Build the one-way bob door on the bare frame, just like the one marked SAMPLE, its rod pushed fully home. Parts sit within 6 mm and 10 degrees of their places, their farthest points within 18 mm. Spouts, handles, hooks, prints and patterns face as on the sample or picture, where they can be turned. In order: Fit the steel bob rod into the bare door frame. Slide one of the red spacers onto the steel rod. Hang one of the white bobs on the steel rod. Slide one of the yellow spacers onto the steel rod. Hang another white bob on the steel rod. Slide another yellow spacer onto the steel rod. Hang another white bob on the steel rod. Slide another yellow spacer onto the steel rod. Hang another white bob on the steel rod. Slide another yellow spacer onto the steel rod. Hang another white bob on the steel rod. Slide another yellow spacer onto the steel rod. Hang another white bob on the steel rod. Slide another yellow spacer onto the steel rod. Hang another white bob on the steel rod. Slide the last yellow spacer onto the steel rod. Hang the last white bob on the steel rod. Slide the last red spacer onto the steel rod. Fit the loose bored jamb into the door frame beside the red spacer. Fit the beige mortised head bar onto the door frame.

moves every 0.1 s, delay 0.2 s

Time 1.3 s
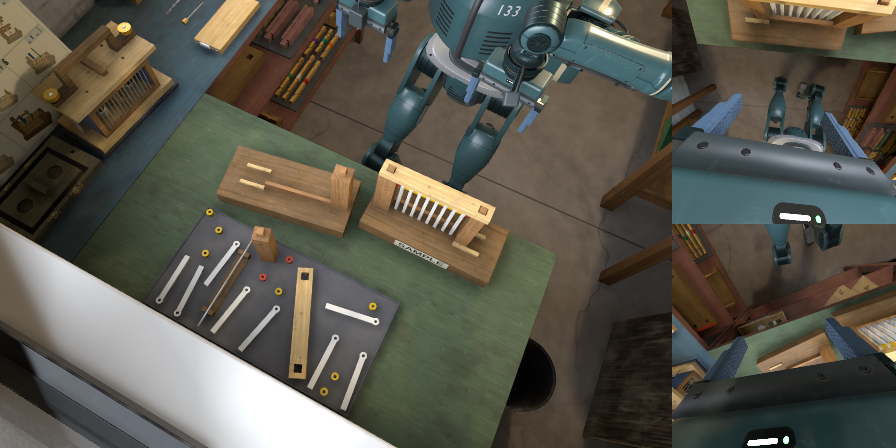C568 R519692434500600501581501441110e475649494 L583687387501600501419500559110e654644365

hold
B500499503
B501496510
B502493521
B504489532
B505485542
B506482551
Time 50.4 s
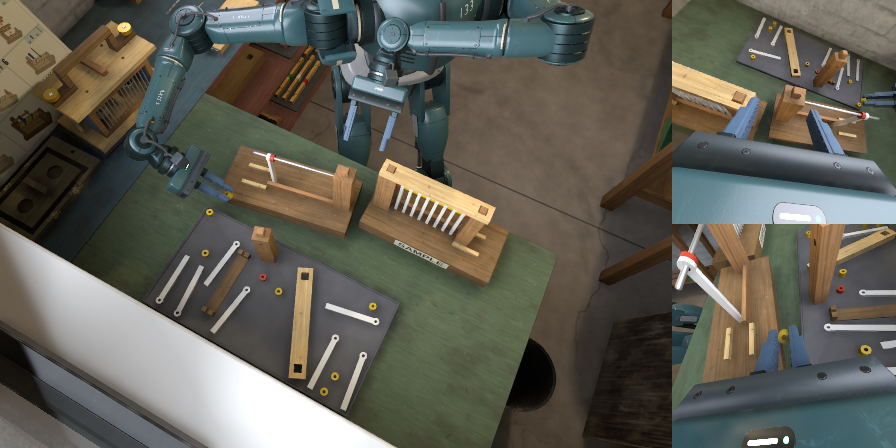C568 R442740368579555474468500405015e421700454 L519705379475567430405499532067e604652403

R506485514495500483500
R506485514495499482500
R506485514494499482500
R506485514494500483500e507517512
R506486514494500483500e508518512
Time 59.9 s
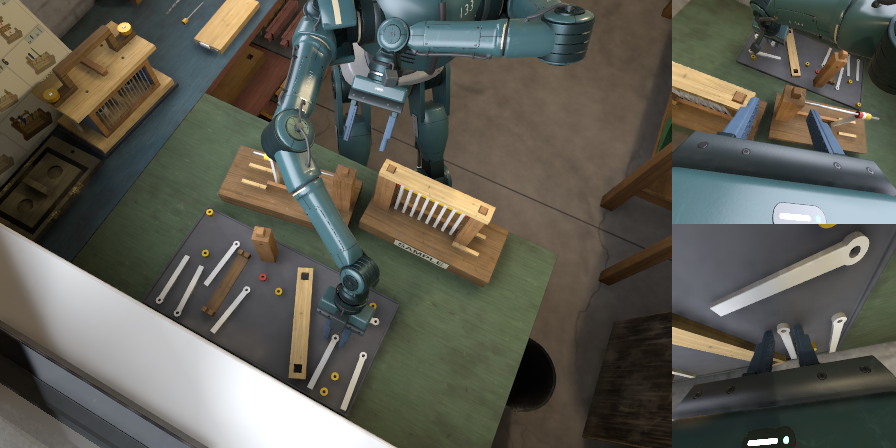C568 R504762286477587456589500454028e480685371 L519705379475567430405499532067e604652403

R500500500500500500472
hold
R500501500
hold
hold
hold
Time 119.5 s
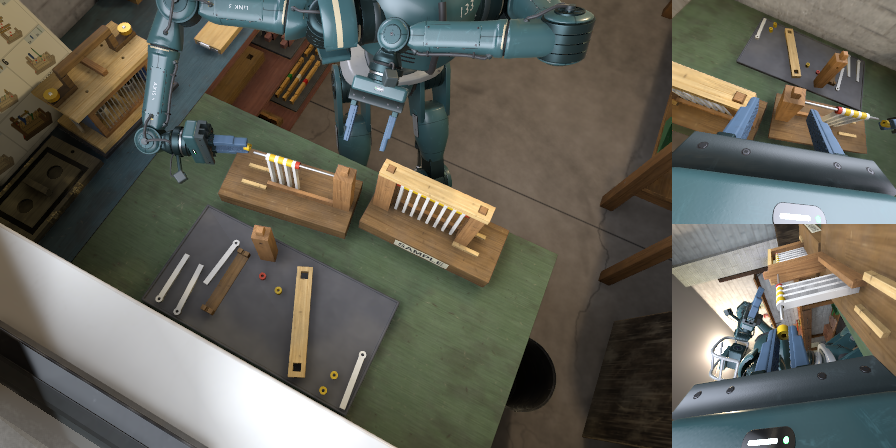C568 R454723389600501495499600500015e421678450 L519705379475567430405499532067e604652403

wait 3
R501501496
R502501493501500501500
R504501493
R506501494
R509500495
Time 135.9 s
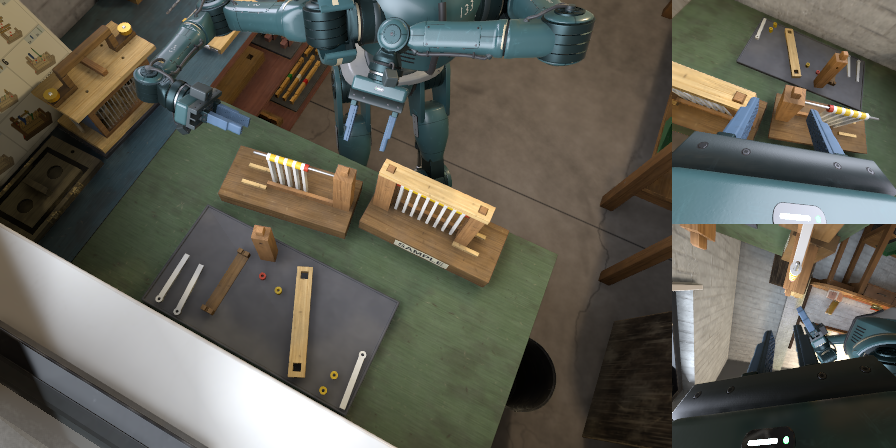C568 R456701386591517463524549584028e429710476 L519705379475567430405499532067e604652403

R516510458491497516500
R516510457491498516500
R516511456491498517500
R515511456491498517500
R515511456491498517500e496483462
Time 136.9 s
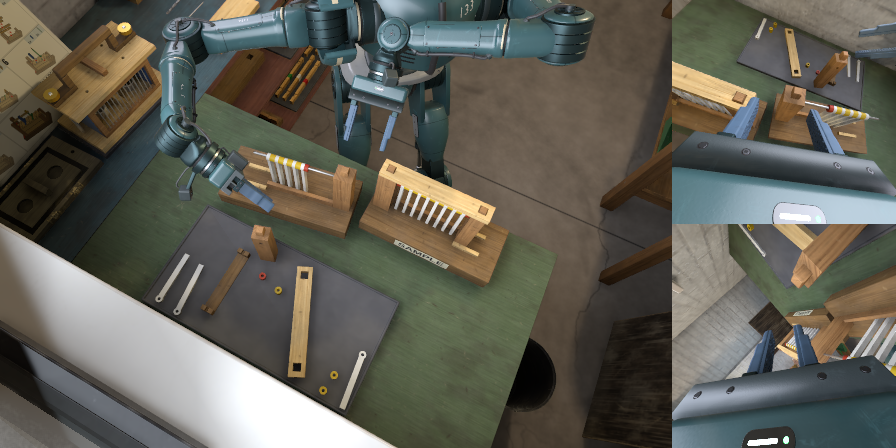C568 R472709342573556461474575561028e421693437 L519705379475567430405499532067e604652403

R514510456491498517500
R514510456491498516500
R513510455491498516500
R513509455491498517500
R513509455491498517500e524484463
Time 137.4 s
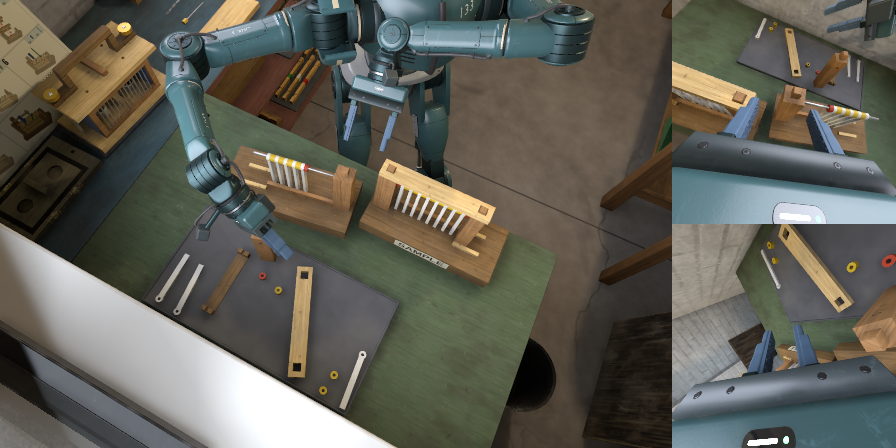C568 R480714318556569454448572545028e426683416 L519705379475567430405499532067e604652403

R514509455491498517500
R513508455490498517500
R513509456491497517500
R513509455491498517500
R513509455490498517500
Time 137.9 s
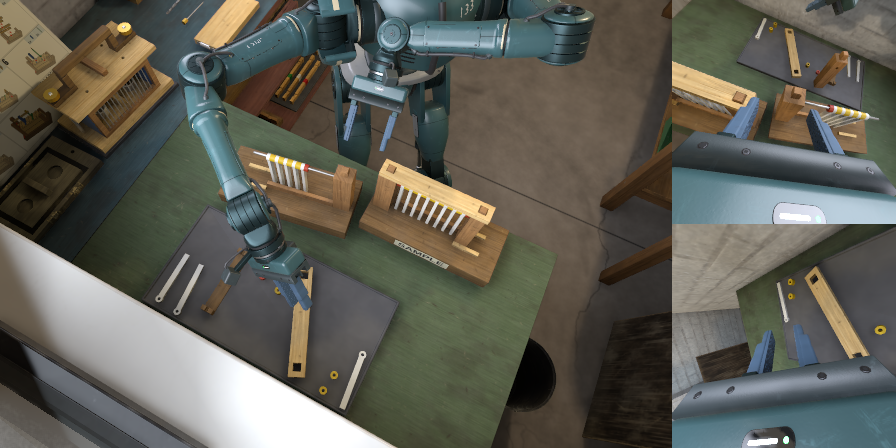C568 R488719294536574444425559530028e440676395 L519705379475567430405499532067e604652403

R511513459490498517500
R509519463491498517500
R506527469491498517500
R504534475491498517500
R502539479491497516500e529515486
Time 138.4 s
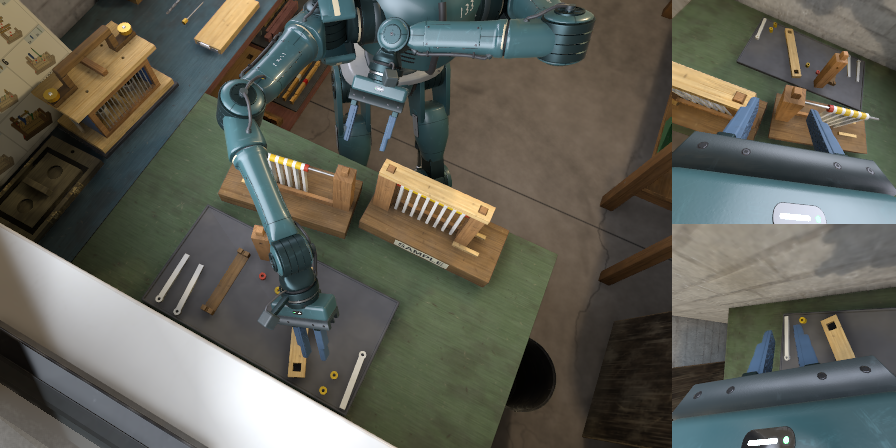C568 R496725272516572432408536517028e461676379 L519705379475567430405499532067e604652403

R501541481491497516500e530519487
R500538483491498515500e527527490 Le500500500
R500534486492499513500e524529494
R499524490495499509500
R500514494497499506500
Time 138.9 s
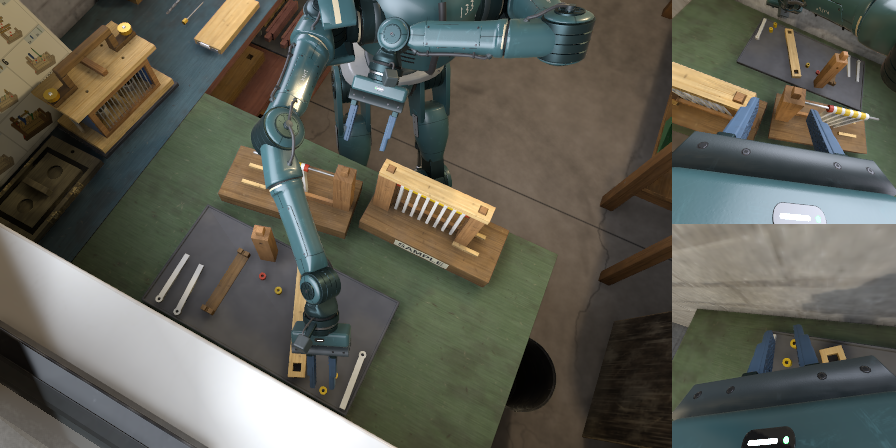C568 R498745260501562422401509507028e477687372 L519704379475567430405499532067e604652403

hold
hold
R499500500
hold
hold
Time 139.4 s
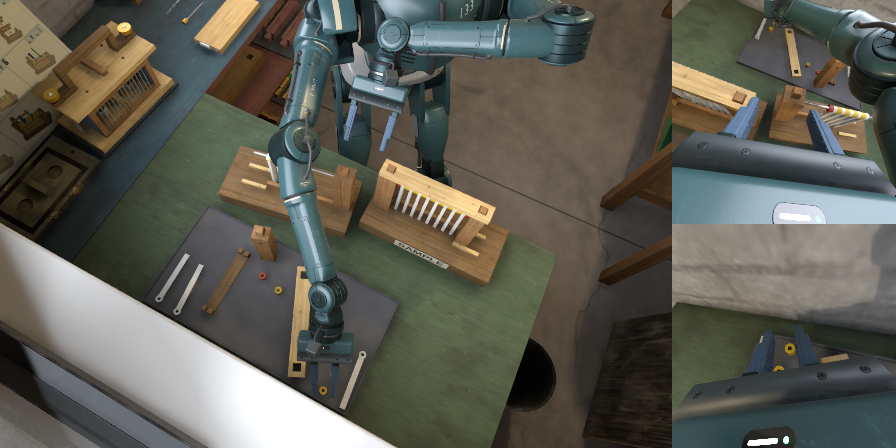C568 R498752257496558418400500505028e483693371 L519705379475567430405499532067e604652403

hold
R500505500
R500510500
R500516501
R499520501e504517503
R499518501
R499513501
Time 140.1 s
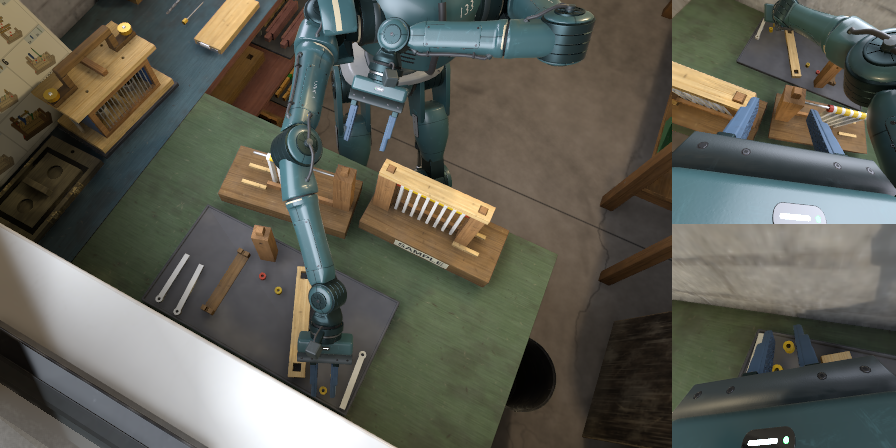C568 R498756258496558418400500505028e484696371 L519705379475567430405499532067e604652403

R500505500
hold
hold
R500500500500500500472
R500501500
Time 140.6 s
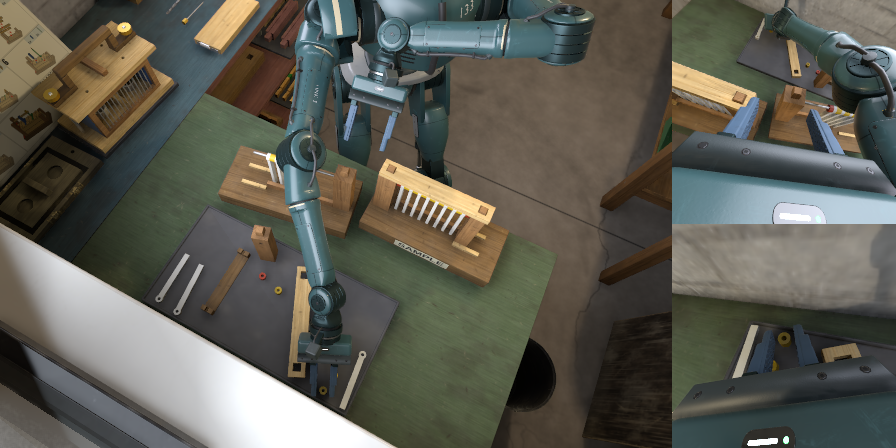C568 R498762258496558418400500505028e486701371 L519705379475567430405499532067e604652403

hold
hold
hold
hold
hold
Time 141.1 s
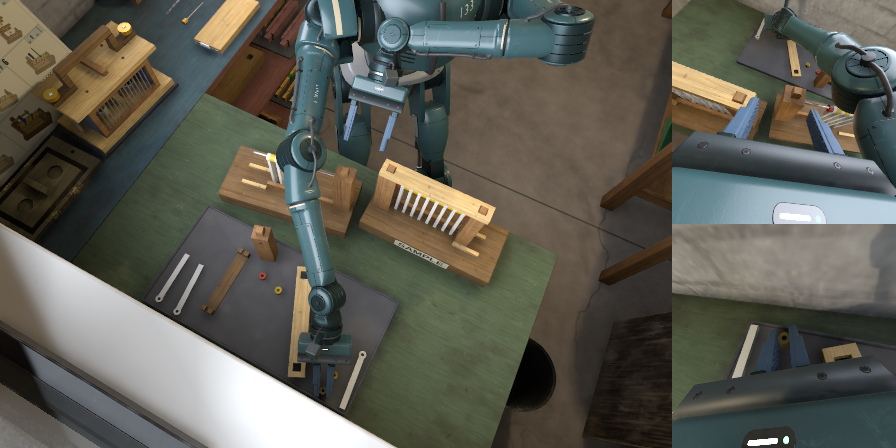C568 R498762258496558418400500505015e486701371 L519705379475567430405499532067e604652403

hold
R499494501
R499487503500501499500
R498476507501503497500
R496466512502504494500
R494457518503506490500
R492453523505507487500
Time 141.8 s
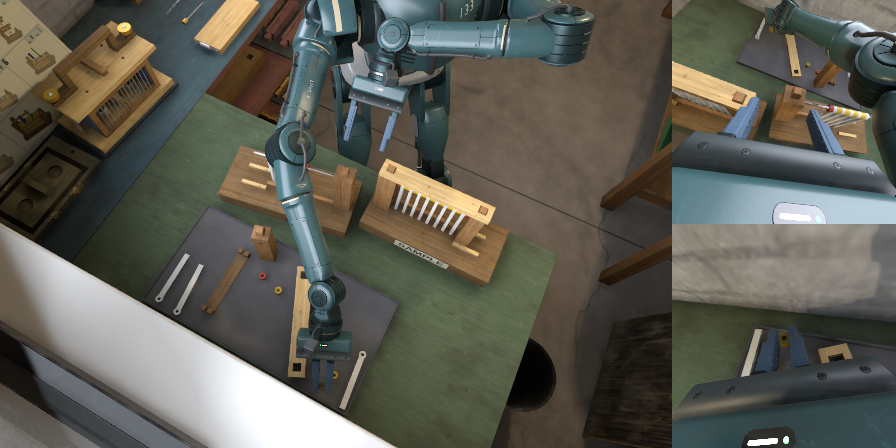C568 R497754260495558419400503508015e481696371 L519705379475567430405499532067e604652403

R491452526505508486500
R491452527505509485500e467470519
R491453527506509485500
R491456528506509485500
R489463532506509485500
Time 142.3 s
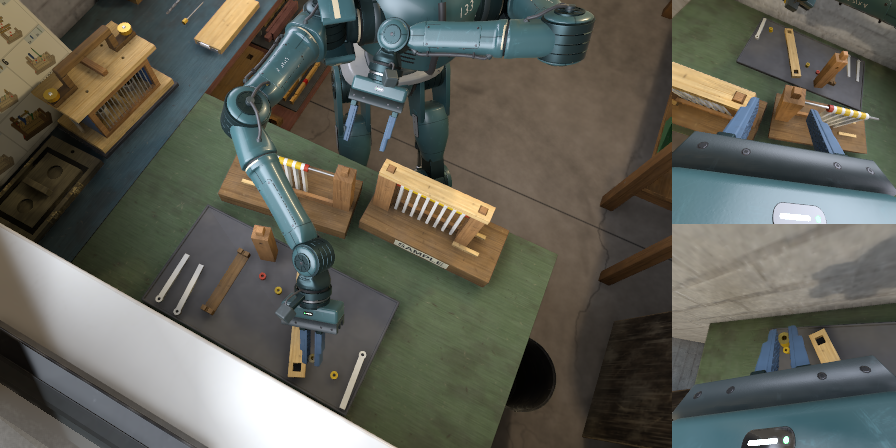C568 R492729273499565424406526524015e460679379 L519705379475567430405499532067e604652403

R486473537505509485500
R483485543505509485500
R481495548506509485500
R480501551506509485500
R479503552506509485500
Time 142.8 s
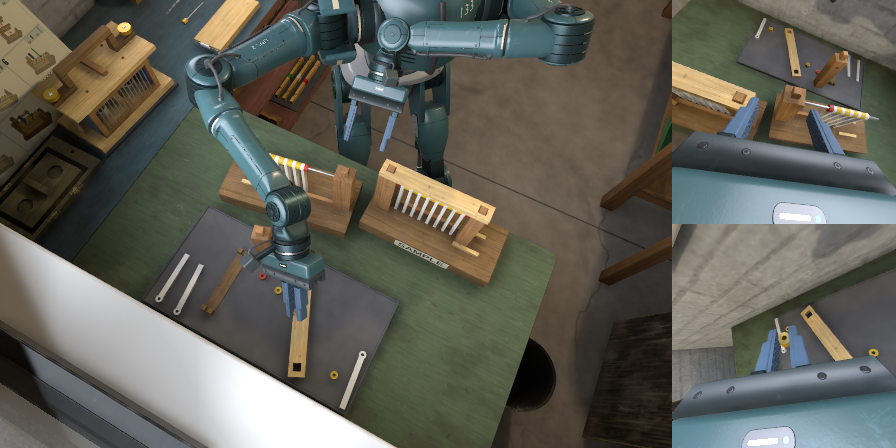C568 R485714293505572430422546542015e443673393 L519705379475567430405499532067e604652403

R479504553506508485500
R479504552506508485500
R479504552506509486500
R479504553506509486500
R479504553506509485500e489531552
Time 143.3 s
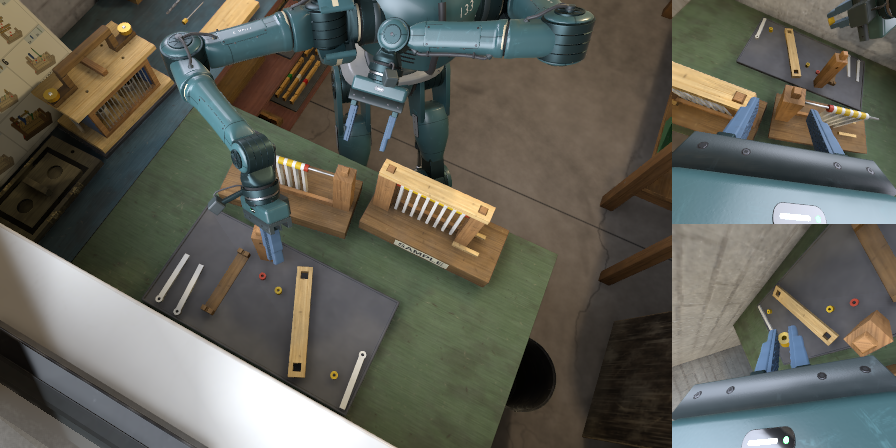C568 R473715321514576436445559559015e426682416 L519705379475567430405499532067e604652403

R479504552506509485500e493533552
R480504552505509485500e499534552
R480504552506509485500e504533552
R479503552506509485500e510534549
R479503552506509485500
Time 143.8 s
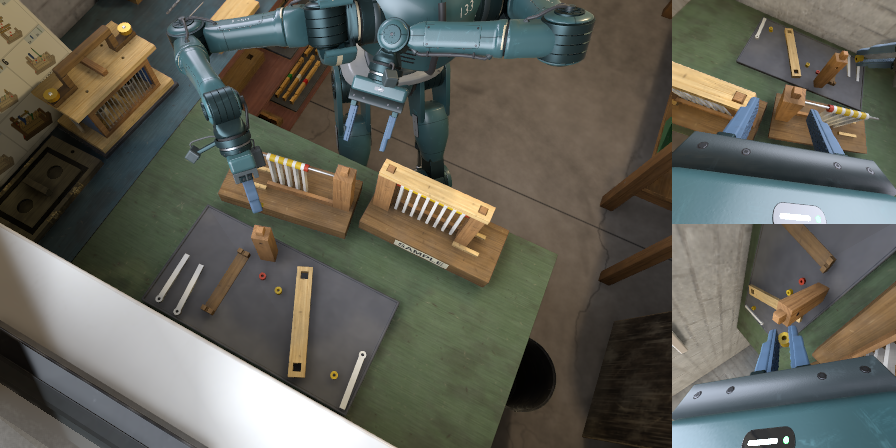C568 R462716349523577440474564572015e421699444 L519705379475567430405499532067e604652403

R479503552506508485500
R480504551505508485500e522525545
R483508547505509485500e524524540
R487513540506509486500e524520534
R494518527505508487500
